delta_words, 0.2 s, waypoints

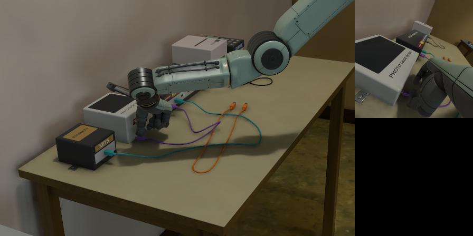R -130 785 1600, -23 97 13, 49 0 87, 6, tips 22 38 129, 24 75 131, 8 52 89, -13 48 80. Base. Camera 805, -2 42 91, 100 5 0

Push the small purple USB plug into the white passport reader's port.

R left 5 down 4 away 8 tipaway 0 close 1t500500500i500500500m500500500r500500500 B500500500
